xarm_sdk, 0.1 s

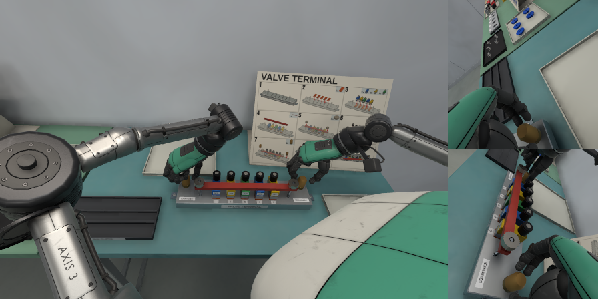R 513 -92 66, 0 -1 -100, 28 96 -1, 31, tips 15 24 124, 24 70 125, 7 70 125, -10 40 66, -21 40 59. L 512 246 61, -1 0 -100, 9 -100 0, 30, tips 15 -24 124, 24 -69 125, 6 -70 125, -10 -40 66, -22 -39 59. Base. Camera 121 160 535, 73 -3 -68, -1 -100 4
right.set_servo_cartesian([513.5, -91.8, 66.2, -179.7, 0.2, 163.7])
right.set_gripper_position(276)
right.move_thumb(15.1, 23.6, 124.0)
right.move_index(23.9, 69.6, 125.2)
right.move_middle(6.6, 69.8, 125.1)
right.move_ring(-10.0, 40.1, 65.8)
right.move_little(-21.2, 39.6, 59.4)
left.set_servo_cartesian([512.4, 245.8, 61.3, 180.0, 0.3, 5.4])
left.set_gripper_position(269)
left.move_thumb(14.8, -24.3, 124.3)
left.move_index(24.1, -69.4, 125.1)
left.move_middle(6.3, -69.8, 125.1)
left.move_ring(-10.0, -40.1, 65.8)
left.move_little(-21.6, -39.4, 59.1)
base.move(0.0, 0.0, 0.0)

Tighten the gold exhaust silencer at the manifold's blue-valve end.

right.set_servo_cartesian([513.8, -91.2, 65.4, -180.2, -0.5, 177.6])
right.set_gripper_position(210)
right.move_thumb(15.0, 26.8, 124.0)
right.move_index(23.9, 66.3, 125.2)
right.move_middle(6.6, 64.8, 125.1)
right.move_ring(-10.0, 40.0, 65.7)
right.move_little(-20.9, 39.6, 59.6)
left.set_servo_cartesian([512.3, 247.1, 60.3, 180.5, 0.6, 19.3])
left.set_gripper_position(198)
left.move_thumb(14.8, -28.1, 124.3)
left.move_index(24.1, -66.2, 125.1)
left.move_middle(6.6, -64.8, 125.1)
left.move_ring(-10.0, -40.6, 65.3)
left.move_little(-21.6, -39.4, 58.8)
base.move(0.1, 0.0, 0.0)
